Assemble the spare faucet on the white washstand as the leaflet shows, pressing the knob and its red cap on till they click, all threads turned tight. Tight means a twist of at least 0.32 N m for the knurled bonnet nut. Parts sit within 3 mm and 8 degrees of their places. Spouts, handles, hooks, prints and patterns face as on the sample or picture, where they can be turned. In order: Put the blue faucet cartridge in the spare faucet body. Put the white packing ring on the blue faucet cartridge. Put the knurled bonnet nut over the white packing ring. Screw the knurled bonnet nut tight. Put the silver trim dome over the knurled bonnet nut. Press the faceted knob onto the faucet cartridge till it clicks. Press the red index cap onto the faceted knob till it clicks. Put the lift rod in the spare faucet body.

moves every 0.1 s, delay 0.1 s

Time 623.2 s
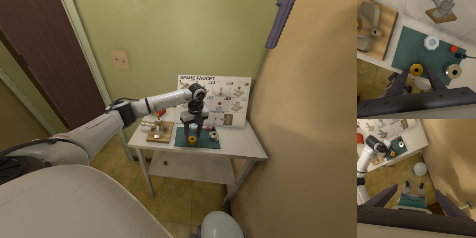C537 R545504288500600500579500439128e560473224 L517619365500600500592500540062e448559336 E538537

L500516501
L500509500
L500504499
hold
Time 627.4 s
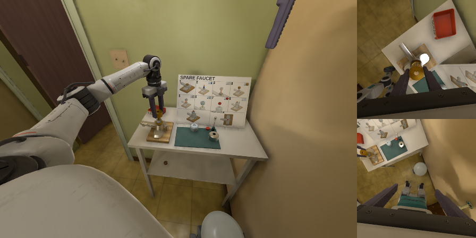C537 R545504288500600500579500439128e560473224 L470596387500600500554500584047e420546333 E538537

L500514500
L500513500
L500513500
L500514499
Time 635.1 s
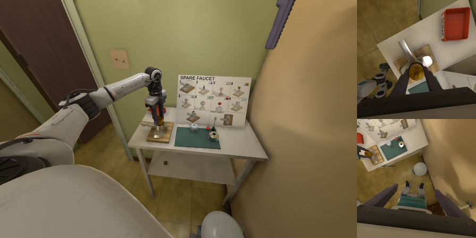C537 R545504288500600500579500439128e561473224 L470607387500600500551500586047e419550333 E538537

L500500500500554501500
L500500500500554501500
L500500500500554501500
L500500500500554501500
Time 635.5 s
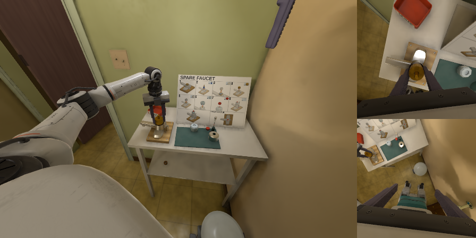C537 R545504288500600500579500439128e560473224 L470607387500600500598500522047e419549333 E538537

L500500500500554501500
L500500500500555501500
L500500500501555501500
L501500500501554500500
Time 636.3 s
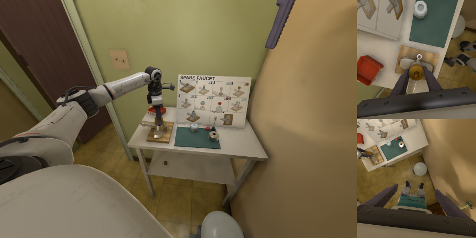C537 R545504288500600500579500439128e560473224 L470607387500600500517500401047e419548333 E538537

L501500500501554500500
L501500500500554500500
L501500500500554500500
L501500499500554500500
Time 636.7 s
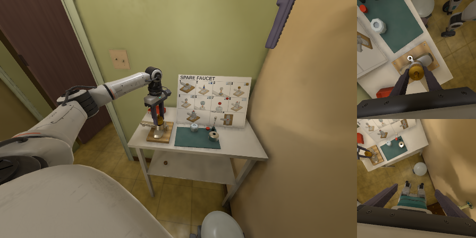C537 R545504288500600500579500439128e560473224 L470607387500600500441500420047e419548333 E538537

L501500499500554500500
L501500499500554500500
L501500499500554500500
L501500499500554500500
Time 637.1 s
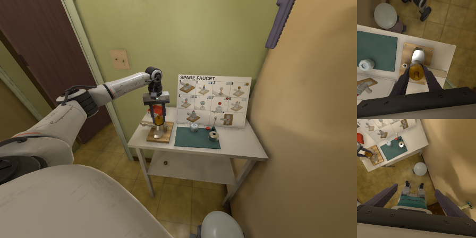C537 R545504288500600500579500439128e560473224 L470607387500600500401500488047e419547333 E538537

L500500499500552500510e498494500
L500500499500537500500
L500500499500516500500
L500500500500485500500
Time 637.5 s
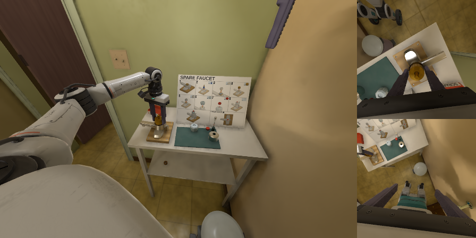C537 R545504288500600500579500439128e560473224 L470607387500600500413500549057e418546333 E538537

L499500500500459500500
L500500500500448500500
L500500500500446500500
L500500500500446500500
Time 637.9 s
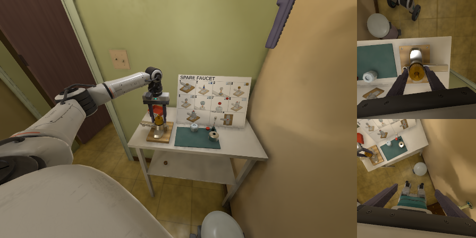C537 R545504288500600500579500439128e560473224 L470607387500600500400500492057e419546333 E538537

L500500500500446500500
L500500500500446499500
L500500500500446499500
L500500500500446500500
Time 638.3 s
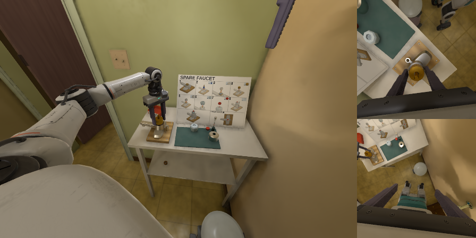C537 R545504288500600500579500439128e560473224 L470607387500600500437500422057e419547333 E538537

L500500500500447500500
L500500500500447500500
L500500500500446500500
L500501500500446500500
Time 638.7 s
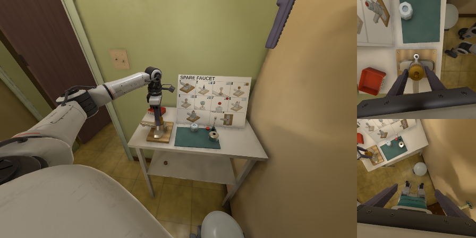C537 R545504288500600500579500439128e560473224 L470607387500600500512500401057e419548333 E538537

L500500500500446500500
L500500500500446500500
L500500500500446500500
L500500500500446500500
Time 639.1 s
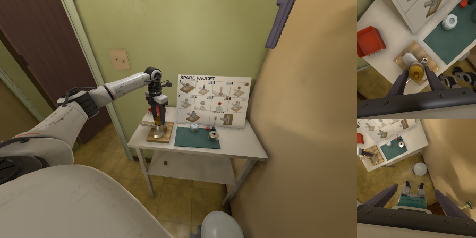C537 R545504288500600500579500439128e560473224 L470607387500600500581500441057e419548333 E538537

L500500500500446500500
L500500500500446500500
L500500500500446501500e500497500
L500500500500446501500
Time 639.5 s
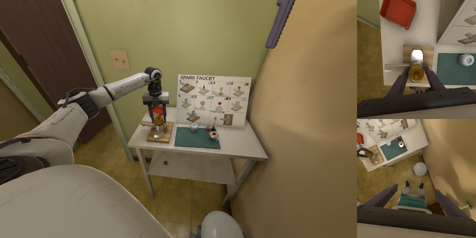C537 R545504288500600500579500439128e560473224 L470607387500600500598500518057e419549333 E538537

L500500500500446500500
L500500500500446500500
L500500500500446500500
L500500500500447500500
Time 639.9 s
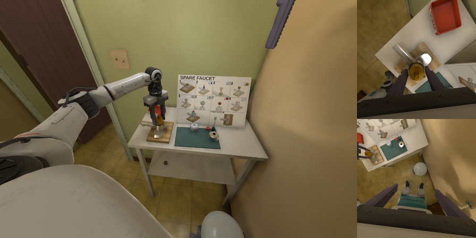C537 R545504288500600500579500439128e560473224 L470607387500600500555500584057e419549333 E538537

L500500500501447500500
L500500500501446500500
L500500500500449500479
L500500500499464500500
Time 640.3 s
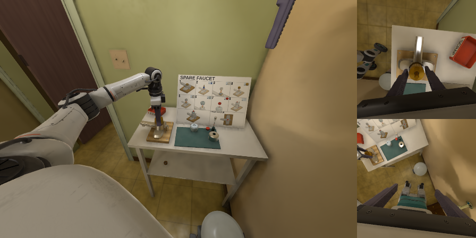C537 R545504288500600500579500439128e560473224 L470607387500600501478499598057e419550332 E538537

L500500500500480500500
L500500500500492500500
L500500499500498500500
hold
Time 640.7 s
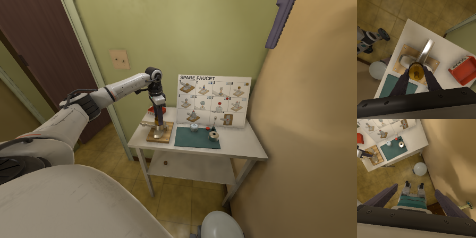C537 R545504288500600500579500439128e560473224 L470607387500600500453500588047e420550333 E538537

hold
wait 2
L500500500500522500500
L500500499500545500500
L500500500500554500500
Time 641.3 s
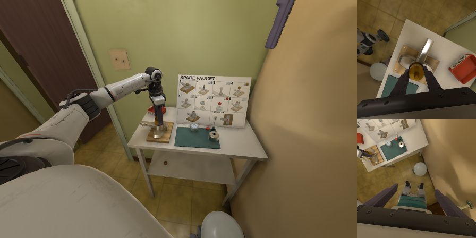C537 R545504288500600500579500439128e560473224 L470607387500600500464500593047e419550333 E538537

L500500500500554500500
L500500500500554500500
L500500500500554500500
L500500500500554500500
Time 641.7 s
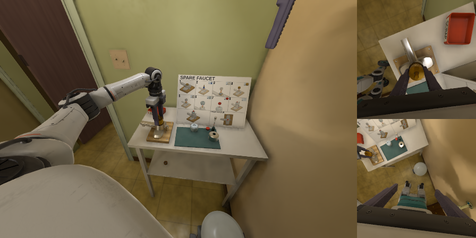C537 R545504288500600500579500439128e560473224 L470607387500600500543500590047e419550333 E538537

L500500500500554500500
L500500500500554501500
L500500500500554501500
L500500500500554501500
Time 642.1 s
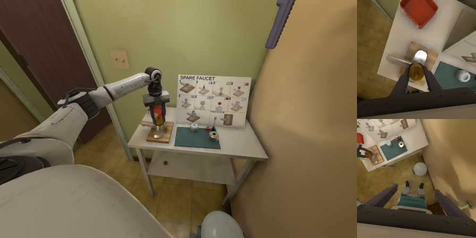C537 R545504288500600500579500439128e560473224 L470608387500600500595500532047e419549332 E538537

L500500500500554501500
L500500500500554501500
L500500500500554501500
L500500500500554501500
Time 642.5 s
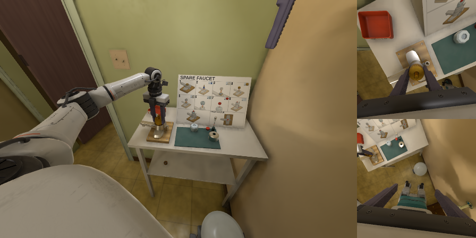C537 R545504288500600500579500439128e560473224 L470608387500600500588500453047e419549333 E538537

L501500500500554501500
L501500500500554500500
L501500500500554500500
L501500500501554500500e498495500
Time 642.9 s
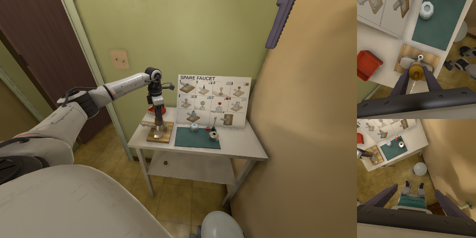C537 R545504288500600500579500439128e560473224 L470608387500600500527500404047e419549333 E538537

L501500500501555500500
L501500500501555500500
L501500500501554500500
L501500500500554500500
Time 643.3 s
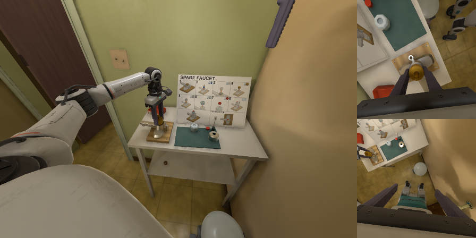C537 R545504288500600500579500439128e560473224 L470607387500600500449500414047e419547333 E538537

L501500499500554500500
L501500499500554500500
L501500499500554500500
L500500499500554500500
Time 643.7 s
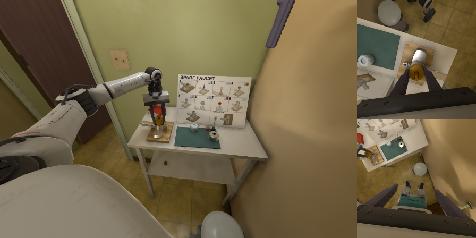C537 R545504288500600500579500439128e560473224 L470607387500600500402500478047e419547333 E538537

L500500499500551500510
L500500499500533500500
L500500499500514500500
L500500499500505500500
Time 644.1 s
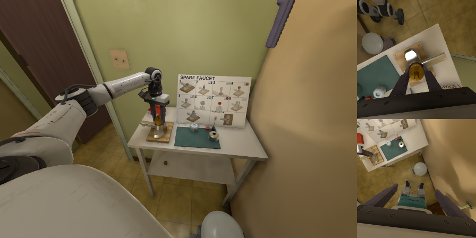C537 R545504288500600500579500439128e560473224 L470608387500600500410500544047e419547333 E538537

L500500500500504500500
L500500501500504500500
L500500500500499500500
L500500500500479500500
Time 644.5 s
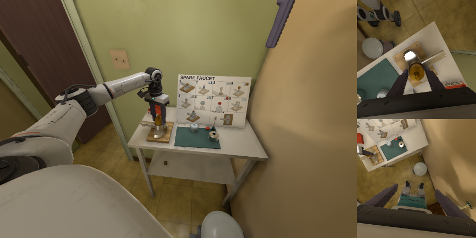C537 R545504288500600500579500439128e560473224 L470608387500600500414500551057e419547333 E538537

L499500500500458500500
L500500500500448500500
L500500500500447500500
L500500500500447500500
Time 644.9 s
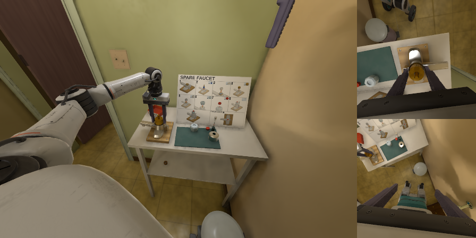C537 R545504288500600500579500439128e560473224 L470607387500600500400500502057e419547333 E538537

L500500500501446500500
L500500500501446500500e499498500
L500500500500446500500
L500500500500446499500
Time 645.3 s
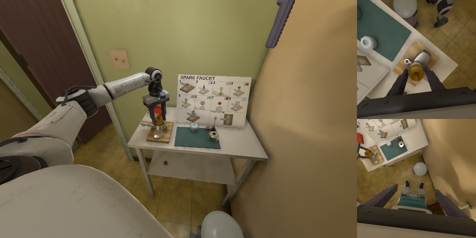C537 R545504288500600500579500439128e560473224 L470608387499600500429500430057e419547333 E538537

L500500500500446499500
L500500500500446500500
L500500500500446500500
L500500500500447500500
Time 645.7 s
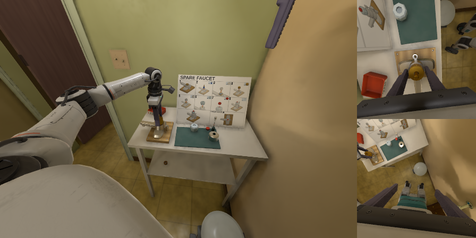C537 R545504288500600500579500439128e560473224 L470608387500600500502500400057e419548333 E538537

L500500500500447500500
L500500500500446500500
L500500500500446500500
L500500500500446500500
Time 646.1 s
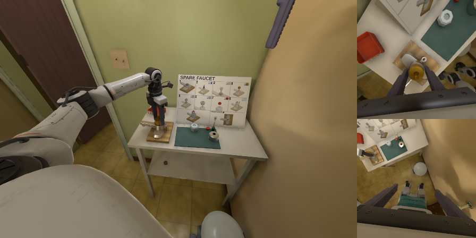C537 R545504288500600500579500439128e560473224 L470608387500600500574500432057e419549333 E538537

L500500500500446500500
L500500500500446500500
L500500500500446500500e499497500
L500500500500447500500
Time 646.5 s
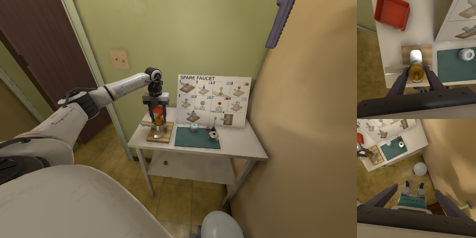C537 R545504288500600500579500439128e560473224 L470608387500600500600500507057e419549333 E538537

L500500500500447500500
L500500500500446501500
L500500500500446501500
L500500500500446500500
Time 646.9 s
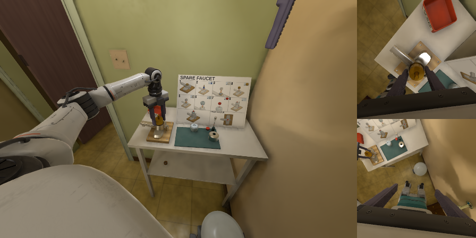C537 R545504288500600500579500439128e560473224 L470608387500600500564500577057e419549333 E538537

L500500500500446500500
L500500500500446500500
L500500500500449500479
L500500500500464500500
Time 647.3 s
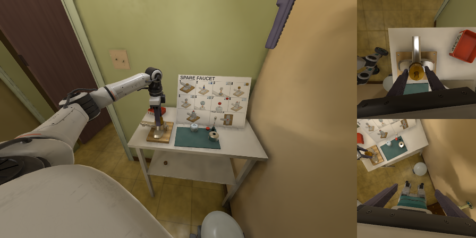C537 R545504288500600500579500439128e560473224 L470608387500600500488500599057e419550333 E538537

L500500500500481500500
L500500500500492500500
hold
hold
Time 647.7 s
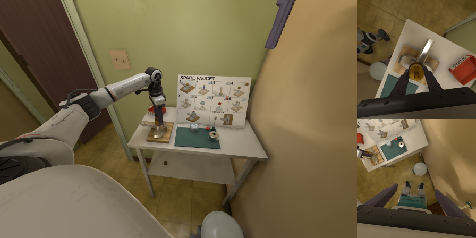C537 R545504288500600500579500439128e560473224 L470608387500600500454500589047e419551333 E538537

hold
hold
L500500500500521500500
L500500500500542500500
L500500500500549500500
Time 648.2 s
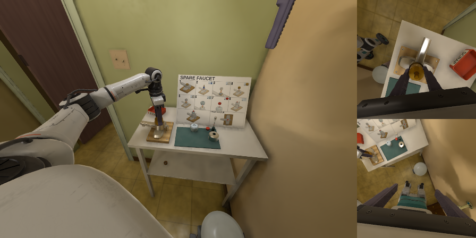C537 R545504288500600500579500439128e560473224 L470608387500600500473500596047e419550333 E538537

L500500500500550500500
L500500500500550500500
L500500500500550500500
L500500500500550500500
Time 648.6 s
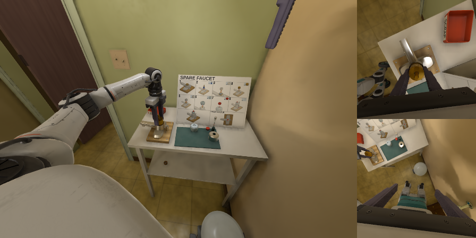C537 R545504288500600500579500439128e560473224 L470608387500600500546500589047e419550333 E538537

L500500500500550500500
L500500500500550500500
L500500500500550500500
L500500500500550500500
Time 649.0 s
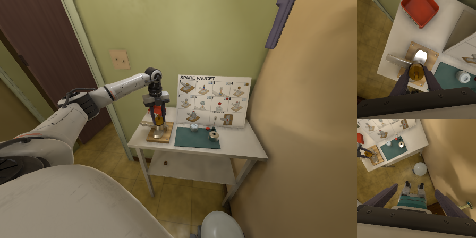C537 R545504288500600500579500439128e560473224 L470608387500600500594500534047e419549333 E538537

L500500500500550500500
L500500500500550500500
L500500500500550500500
L500500500500550500500
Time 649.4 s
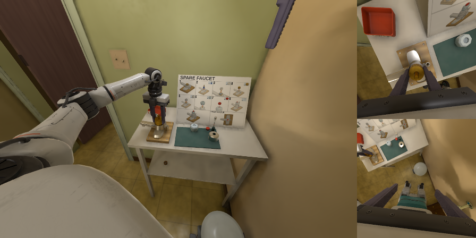C537 R545504288500600500579500439128e560473224 L470608387500600500592500461047e419549333 E538537

L500500500500550500500
L501500500500550500500
L501500500500548500500
L501500500500540500500e499495500
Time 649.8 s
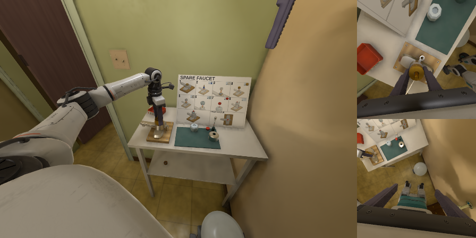C537 R545504288500600500579500439128e560473224 L470608387500600500541500409047e419549333 E538537

L501500500500532500500
L501500500500528500500
L501500500500526500500
L501500500500526500500
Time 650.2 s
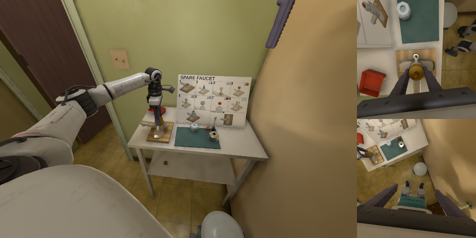C537 R545504288500600500579500439128e560473224 L470608387500600500494500400047e419547333 E538537

L501500500500526500500
L501500500500526500500
L501500500500526500500
L501500500500526500500
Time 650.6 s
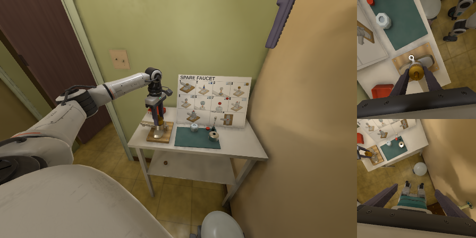C537 R545504288500600500579500439128e560473224 L470608387500600500456500410047e419547333 E538537

L501500500500527500500
L501500500500527500500
L501500499500526500500
L501500499500526500500
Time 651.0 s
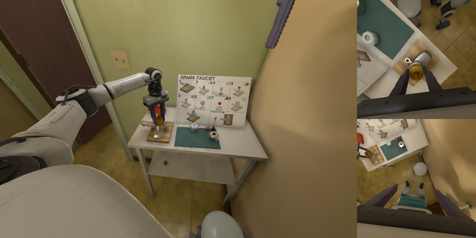C537 R545504288500600500579500439128e560473224 L470608387500600500425500434047e419547333 E538537

L501500499500526500500
L501500499500526500500
L501501499500526500500
L500501499500526500500
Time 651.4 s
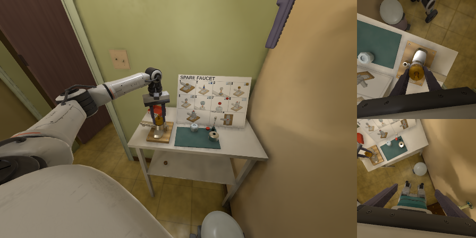C537 R545504288500600500579500439128e560473224 L470608387500600500405500468047e419547333 E538537

L500501499500527500500
L500501499500527500500
L500501499500526500500
L500501499500526500500
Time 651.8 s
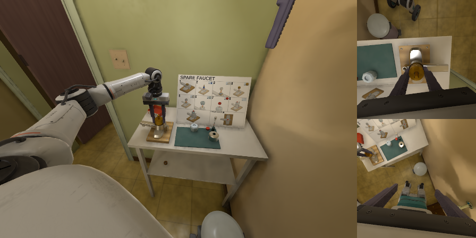C537 R545504288500600500579500439128e560473224 L470608387500600500400500507047e419547333 E538537

L500501499500526500500
L500501499500526500500
L500501499500524500500
L500501499500515500500
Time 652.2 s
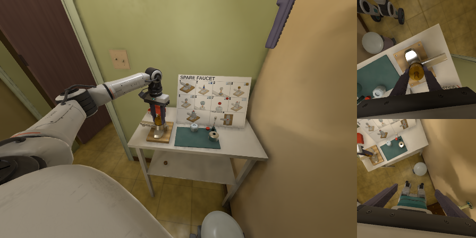C537 R545504288500600500579500439128e560473224 L470608387500600500411500545047e419547333 E538537

hold
L500501499500501500500
hold
hold
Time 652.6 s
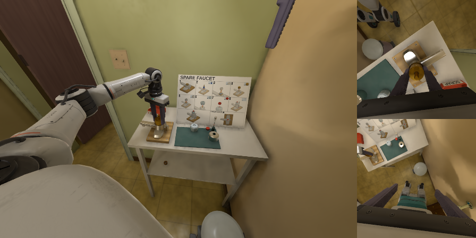C537 R545504288500600500579500439128e560473224 L470608387500600500415500553047e419547333 E538537

L500501499500500500510
hold
L500501499500499500500
hold
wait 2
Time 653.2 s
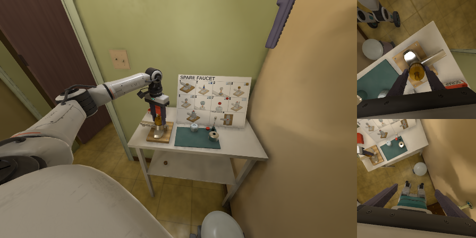C537 R545504288500600500579500439128e560473224 L470608387500600500415500553057e419547333 E538537

L499500501500496500500
L500500501500478500500
L500499500500458500500
L500499500500448500500
